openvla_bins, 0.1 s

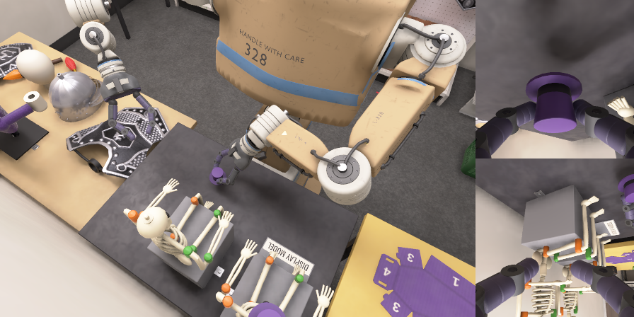R -250 -67 716, 34 92 20, 90 -38 22, 28, tips 0 -22 146, 0 22 146. L -60 47 857, -59 52 61, 26 84 -47, 28, tips 0 23 146, 0 -22 146. Base. Camera 832, 0 -51 -86

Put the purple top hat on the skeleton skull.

128 128 128 128 128 128 57 128 128 128 128 128 128 123 115 114 132 126 134 26 128 128 128 128 128 128 128 128 128
